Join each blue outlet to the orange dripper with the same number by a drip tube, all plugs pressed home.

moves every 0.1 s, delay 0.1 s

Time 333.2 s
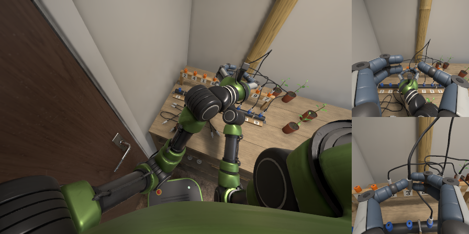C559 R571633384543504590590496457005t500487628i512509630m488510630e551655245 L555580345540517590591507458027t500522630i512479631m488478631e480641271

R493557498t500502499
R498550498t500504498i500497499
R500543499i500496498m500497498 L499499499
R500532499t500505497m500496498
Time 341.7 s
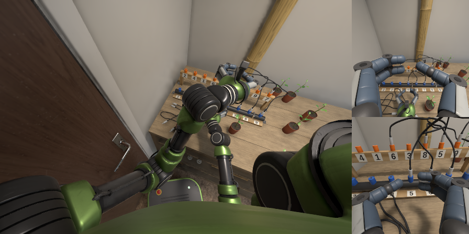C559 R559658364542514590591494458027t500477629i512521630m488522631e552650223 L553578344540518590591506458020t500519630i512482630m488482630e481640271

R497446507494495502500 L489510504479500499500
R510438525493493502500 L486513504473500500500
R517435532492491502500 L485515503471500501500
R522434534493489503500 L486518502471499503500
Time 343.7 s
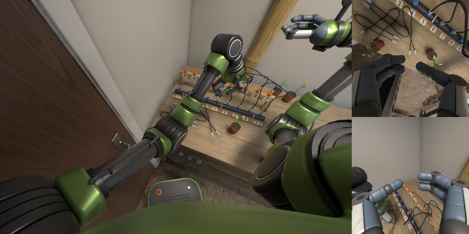C560 R591555371443519580581499558027t500477629i512521630m488522631e605618304 L555621353494600494600507506020t500519630i512482630m488482630e494611299

L500502499
hold
hold
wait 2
B500499500
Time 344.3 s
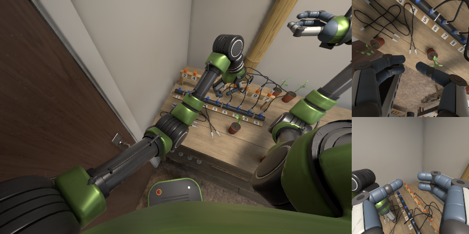C560 R592553369440518578579500561027t500477629i512521630m488522631e607616305 L556622353492599491599509507020t500519630i512482630m488482630e494609299

B496493500
B489482500
B482470499
R506500495501500501500 L505499495 B476460499
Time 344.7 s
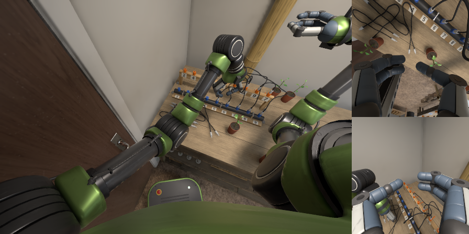C560 R593553369440518578580500561027t500477629i512521630m488522631e609616303 L557622352493599491599508507020t500519630i512482630m488482630e497609298

B472454499
B471453499
B474456499
R493498501 B479463499
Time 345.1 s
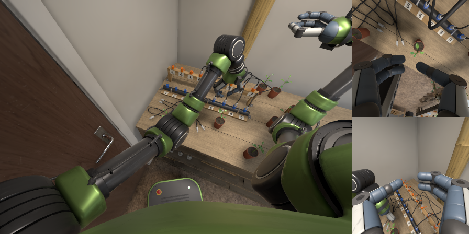C559 R593553369440517578580500561027t500477629i512521630m488522631e606616304 L556622352492599492599509507020t500519630i512482630m488482630e494609299

B485474499
B492487499
hold
hold
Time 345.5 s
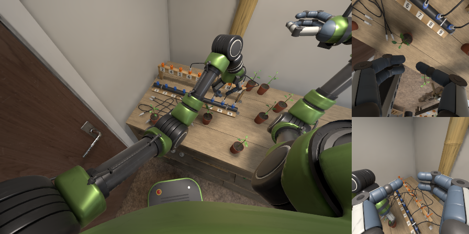C559 R591553370440517578579500561027t500477629i512521630m488522631e604616306 L554622353492599492599509507020t500519630i512482630m488482630e492610300

hold
hold
hold
hold
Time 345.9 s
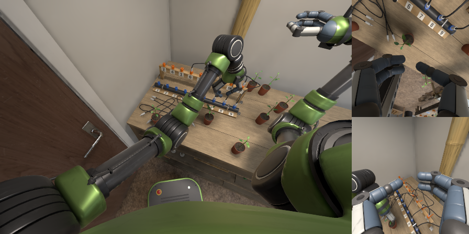C560 R592553369440517578579500561027t500477629i512521630m488522631e608616304 L556622353492599491599508507020t500519630i512482630m488482630e495609299

hold
hold
hold
hold
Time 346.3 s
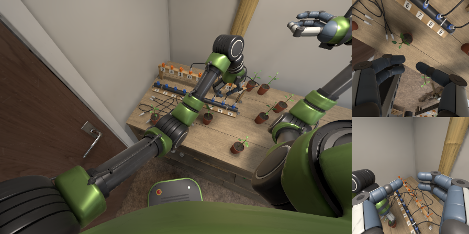C560 R592553369440517578579500561027t500477629i512521630m488522631e606616305 L556622353492599492599509507020t500519630i512482630m488482630e494609299

hold
R500499496 L498500498
R499502487 L489504497500501499500
R496504475500501499500 L476510497500501498500
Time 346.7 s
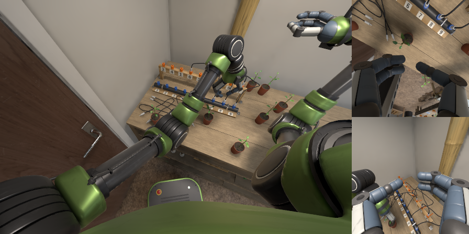C560 R592553369440517578580500561027t500477629i512521630m488522631e607616304 L556622353492599492599509507020t500519630i512482630m488482630e494610299

R493508460500502498500 L459519496499501497500
R490511449500502497500 L446525496498500496500
R488514444500500497500 L436531497497498496500
R485515444 L432534499497495496500
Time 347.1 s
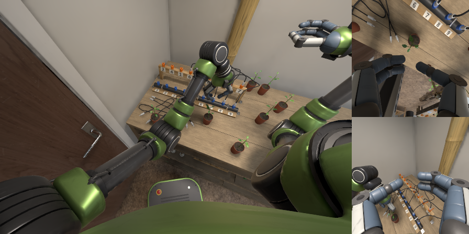C560 R591556358442518580581498559027t500477629i512521630m488522631e607621298 L544628352495599491600505506020t500519630i512482630m488482630e486619297

R483517444499498499500 L432538501497493498500
R482518443 L436539501497493499500
R482519443499497500500 L452537499498497501500
R482519445500498501500 L470533497501502503500
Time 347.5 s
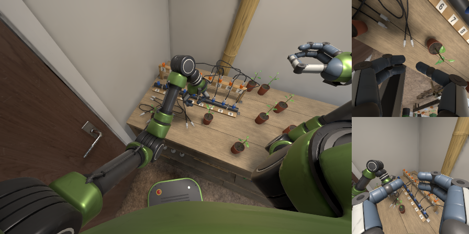C560 R586562338442520579580497560027t500477629i512521630m488522631e606630287 L521641353500599487599502513020t500519630i512482630m488482630e470632293

R483517452500498502500 L489530496503507504500
R485515459500499503500 L501529496504510505500
R488511469 L507535496503510505500
R491508478500500502500 L507541497503508504500
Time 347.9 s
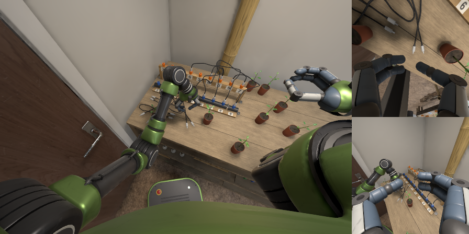C559 R580568321441518578580499561027t500477629i512521630m488522631e601638275 L514653352496599489600505507020t500519630i512482630m488482630e466637288

R494504488 L504544497
R496501494 L501542498
L499536499
L499528499
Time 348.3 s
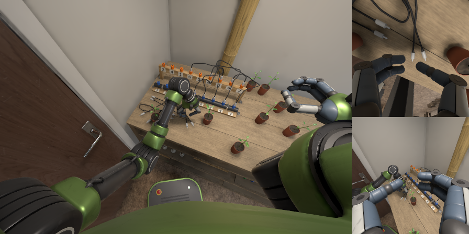C559 R578570316440517578580500560027t500477629i512521630m488522631e597641271 L516668352491599492600509501020t500519630i512482630m488482630e466640284

L499516499
hold
hold
hold
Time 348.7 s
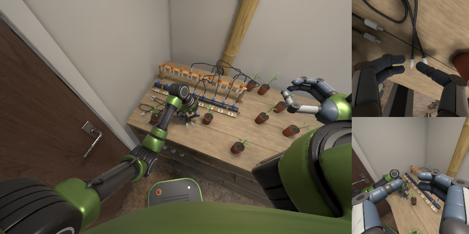C560 R578570316440517578580500561027t500477629i512521630m488522631e597641271 L516675352491599492600509501020t500519630i512482630m488482630e465641282

L495510501500498500500
L492521503499496500500
L492527503
L495524501
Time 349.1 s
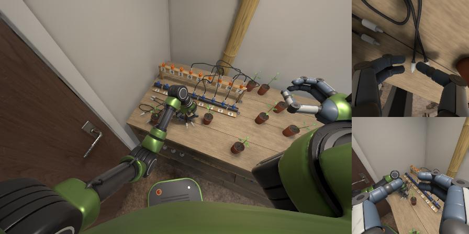C559 R578570316440517578580500561027t500477629i512521630m488522631e597641271 L514680352491599491600509503020t500519630i512482630m488482630e464642281

L498517500
L500511499
L502505499
L503502498
